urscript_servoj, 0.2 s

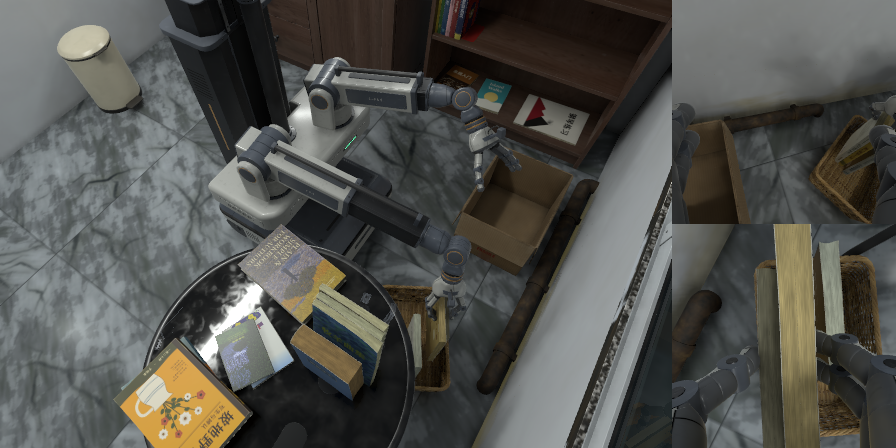R joints -6 82 192 -25 -75 161, 695 -204 332, 17 -39 -91, -88 -48 4, 30, tips 0 -24 145, 12 23 146, -12 23 146. L joints 12 99 10 38 -57 53, 644 166 565, 73 -37 -58, -35 -92 16, 126, tips 0 75 145, 12 -74 147, -12 -74 147. Torso joints 134. Camera 739 -684 1593, -34 39 -86, 82 56 -7
servoj([-0.0995, 1.4258, 0.192, -0.4290, -1.3068, 2.8181]) # right
rq_move(194) # right
set_thumb([0.000, -0.024, 0.145]) # right
set_index([0.012, 0.023, 0.146]) # right
set_middle([-0.012, 0.023, 0.146]) # right
servoj([0.2071, 1.7195, 0.010, 0.6618, -0.9964, 0.9247]) # left
rq_move(0) # left
set_thumb([0.000, 0.075, 0.145]) # left
set_index([0.012, -0.074, 0.147]) # left
set_middle([-0.012, -0.074, 0.147]) # left
set_torso([0.134])

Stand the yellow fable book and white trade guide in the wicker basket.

servoj([-0.1089, 1.3656, 0.214, -0.4415, -1.2788, 2.8437]) # right
rq_move(224) # right
set_thumb([0.000, -0.001, 0.137]) # right
set_index([0.012, 0.005, 0.140]) # right
set_middle([-0.012, 0.004, 0.139]) # right
servoj([0.2073, 1.7188, 0.009, 0.6630, -0.9955, 0.9234]) # left
